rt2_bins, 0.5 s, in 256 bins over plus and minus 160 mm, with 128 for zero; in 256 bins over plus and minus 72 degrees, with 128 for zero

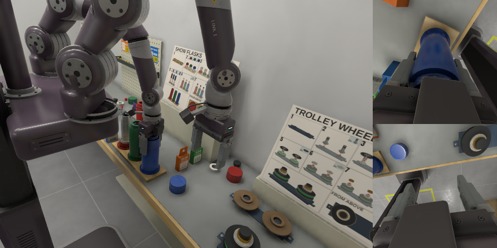R 279 -400 272, -1 1 -100, 0 -100 -1, 84. L 290 -106 124, -1 1 -100, -97 -23 0, 70. Base. Camera -97 -679 598, 63 63 -46, 74 -67 10

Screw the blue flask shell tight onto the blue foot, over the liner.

0 127 128 128 128 128 128 28 127 128 119 128 128 128 101 128 128 128
